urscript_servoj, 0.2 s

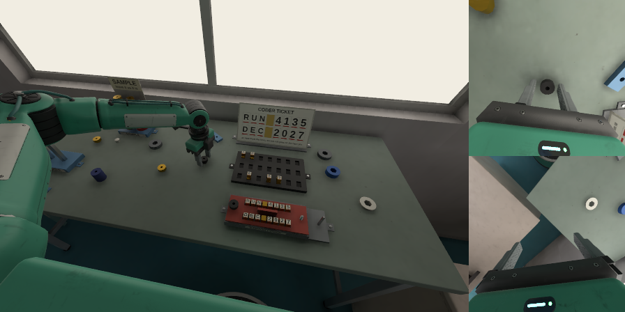R joints 100 90 -82 110 -84 107 -124, 429 -549 231, -1 -1 -100, 58 81 -1, 110. L joints 92 41 -107 96 89 -74 -56, 612 217 24, 1 0 -100, 94 -35 1, 45. Torso joints 619. Base. Camera 134 12 561, 69 12 -72, 17 -99 0
servoj([1.7413, 1.5787, -1.4373, 1.9165, -1.4714, 1.8606, -2.1672]) # right
rq_move(0) # right
servoj([1.6024, 0.7153, -1.8629, 1.6728, 1.5603, -1.2893, -0.9719]) # left
rq_move(150) # left
set_torso([0.619])
set_base([0.000, 0.000, 0.0000])

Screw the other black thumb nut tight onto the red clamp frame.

servoj([1.6025, 0.7140, -1.8626, 1.6696, 1.5619, -1.2912, -0.9741]) # left
set_base([0.000, 0.000, -0.0003])
